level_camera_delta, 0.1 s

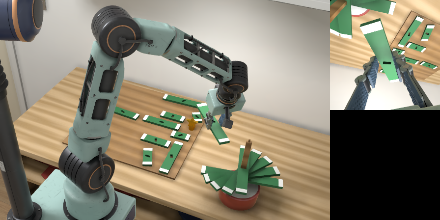R 194 834 1019, -4 90 44, -96 9 -26, 33. Base. Camera 1105, 2 61 79, 100 -4 0

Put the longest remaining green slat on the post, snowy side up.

R526487457499509499490 B500500500
